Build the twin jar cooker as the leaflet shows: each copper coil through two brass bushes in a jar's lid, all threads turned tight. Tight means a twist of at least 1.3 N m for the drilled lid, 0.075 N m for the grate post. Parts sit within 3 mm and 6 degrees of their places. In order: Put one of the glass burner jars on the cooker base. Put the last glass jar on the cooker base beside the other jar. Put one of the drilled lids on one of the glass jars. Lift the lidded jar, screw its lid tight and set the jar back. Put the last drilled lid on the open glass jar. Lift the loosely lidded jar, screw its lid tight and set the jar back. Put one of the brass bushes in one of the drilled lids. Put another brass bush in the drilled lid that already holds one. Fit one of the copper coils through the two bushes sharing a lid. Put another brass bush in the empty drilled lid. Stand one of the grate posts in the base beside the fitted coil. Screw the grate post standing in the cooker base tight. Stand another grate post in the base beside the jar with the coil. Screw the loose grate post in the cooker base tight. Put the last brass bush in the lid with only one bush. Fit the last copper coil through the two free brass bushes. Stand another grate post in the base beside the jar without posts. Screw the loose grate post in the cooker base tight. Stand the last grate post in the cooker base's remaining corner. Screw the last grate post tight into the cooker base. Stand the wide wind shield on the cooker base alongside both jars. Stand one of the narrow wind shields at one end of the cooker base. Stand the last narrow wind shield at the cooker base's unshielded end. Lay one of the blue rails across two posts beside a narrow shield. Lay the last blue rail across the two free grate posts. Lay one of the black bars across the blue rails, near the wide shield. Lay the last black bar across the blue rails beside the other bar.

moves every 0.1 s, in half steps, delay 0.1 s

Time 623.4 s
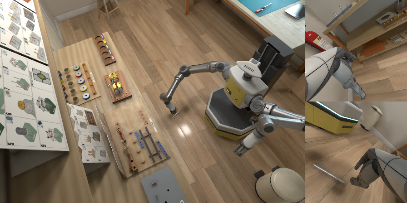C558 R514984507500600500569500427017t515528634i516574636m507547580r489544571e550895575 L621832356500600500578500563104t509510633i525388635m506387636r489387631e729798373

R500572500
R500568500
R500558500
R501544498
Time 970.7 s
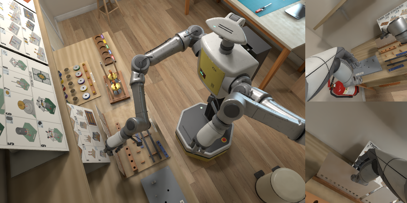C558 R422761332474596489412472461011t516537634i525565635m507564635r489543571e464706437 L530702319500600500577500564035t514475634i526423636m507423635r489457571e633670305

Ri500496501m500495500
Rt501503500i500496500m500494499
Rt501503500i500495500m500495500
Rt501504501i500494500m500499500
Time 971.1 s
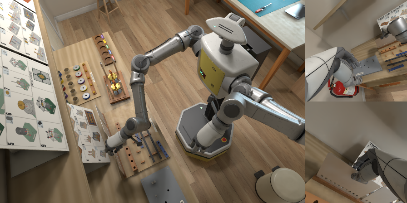C558 R422761332474596489412472461002t517541634i525561635m507558636r489543571e464706437 L530702319500600500577500564035t514475634i526423636m507423635r489457571e633670305

Rt500499500i500495500
Rt500503499i500499499m500496498
Rt501508497i499498498m499493497r500500498
Rt501512496i498497498m499492497r500500497
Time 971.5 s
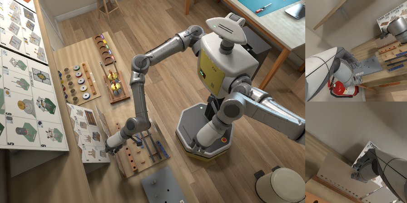C558 R422761332474596489412472461000t517542635i526558636m507557636r489543571e464706437 L530702319500600500577500564035t514475634i526423636m507423635r489457571e633670305

Rt501511496m499493497r500500497
Rt501511496i499496499r500500497
Rt501511496r500500497
Rt501511496m500492496r500500497
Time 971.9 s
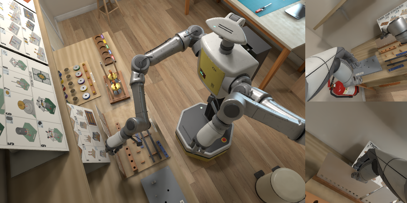C558 R422761332474596489412472461000t517543634i525557635m507557636r489543568e464706437 L530702319500600500577500564035t514475634i526423636m507423635r489457571e633670305

Rt501511496r500501497
Rt500511496r500501497
Rt502512495i499500499m499503500
Rm500503500
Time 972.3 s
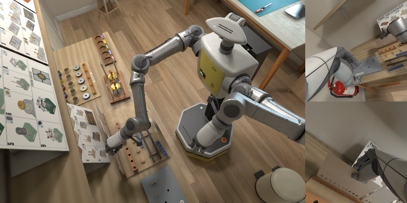C558 R422761332474596489412472461000t517543634i525557635m508557636r489544563e464706437 L530702319500600500577500564035t514475634i526423636m507423635r489457571e633670305

Rt502511496i499498499m499502500
Rt501508497i499494498m499498499
Rm499496499
hold
hold
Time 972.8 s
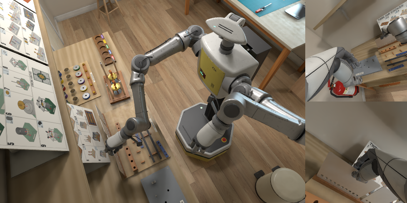C558 R422761332474596489412472461000t518547632i525560636m507561637r489544563e464706437 L530702319500600500577500564035t514475634i526423636m507423635r489457571e633670305

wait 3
R502484504
R502472504e503482497
R502462504e503476497
R502462504e503482497
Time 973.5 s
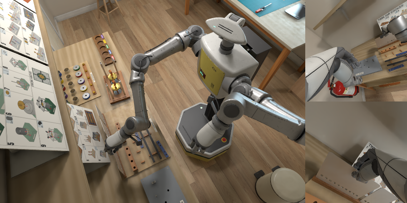C558 R422758332474596489412472461000t518547633i525560636m507561637r489544563e464703437 L530702319500600500577500564035t514475634i526423636m507423635r489457571e633670305

R502464504e503484497
R502470504e504484496
R500480503
hold
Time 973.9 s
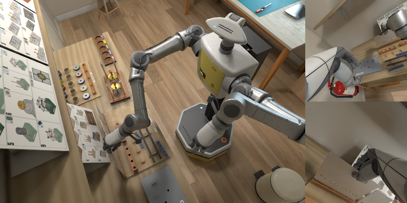C558 R422752332474596489412472461000t518547633i525560636m507561637r489544563e464699438 L530702320500600500577500564035t514475634i526423636m507423635r489457571e632670305

hold
R503496503
hold
hold
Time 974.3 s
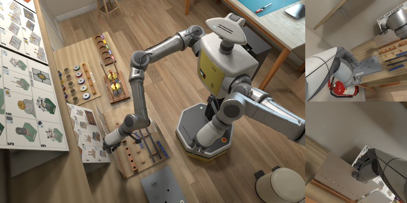C558 R422752332474596489412472461000t518547633i525560636m507561637r489544563e464699438 L530702319500600500577500564035t514475634i526423636m507423635r489457571e632670305

R502496504
hold
R502496504
hold
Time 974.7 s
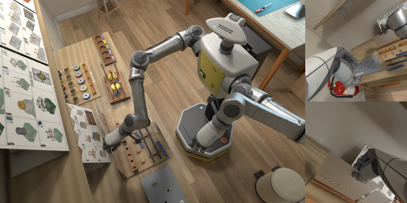C558 R422752332474596489412472461000t518547633i525560636m507561637r489544563e464699438 L530702319500600500577500564035t514475634i526423636m507423635r489457571e632670305

hold
R502474504
R502448504
R503418503
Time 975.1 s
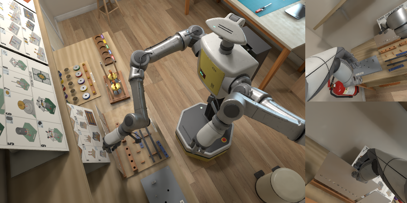C558 R422747332474596489412472461000t518547633i525560636m507561637r489544563e464697438 L530702319500600500577500564035t514475634i526423636m507423635r489457571e632670305

R503402503e511446496
R502388504
R501384508
R497396527
